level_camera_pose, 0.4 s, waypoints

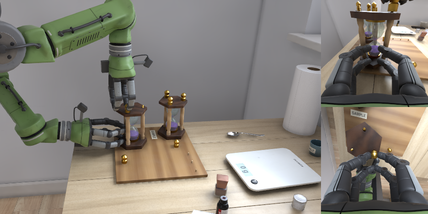R -100 348 783, 0 100 0, 37 0 -93, 11, tips 18 -14 146, 18 14 146, -18 5 146, -18 -6 145. L -109 458 811, 95 16 26, 27 -1 -96, 13, tips 18 15 146, 18 -15 146, -18 -15 146, -18 15 146. Base. Camera 506, 1 41 91, 100 -4 0
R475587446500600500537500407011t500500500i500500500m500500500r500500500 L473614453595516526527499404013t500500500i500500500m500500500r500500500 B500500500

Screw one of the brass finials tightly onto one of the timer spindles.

R476587450500600500450500413000t500512495i500483493m500485492r500515492 L472617454595518526527499404014i500499501m500498502r500500501
